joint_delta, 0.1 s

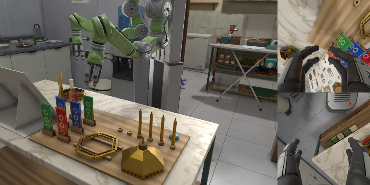R joints 13 -27 92 52 111 158 8, 451 -284 1001, 0 0 -100, 0 100 0, 126, tips 18 -74 147, 18 74 147, -18 74 147, -18 -74 147. L joints 26 -7 69 61 124 156 -24, 504 358 1012, 18 -11 -98, 43 90 -2, 25, tips 18 21 146, 18 -21 147, -18 -20 146, -18 20 147. Torso joints 751. Base. Camera 716 1288 1315, -41 -84 -35, -90 43 3

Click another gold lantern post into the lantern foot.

R500500500500500500500500 L570505524458498502432499t500500500i500499500m500500500r500500500 B500500500
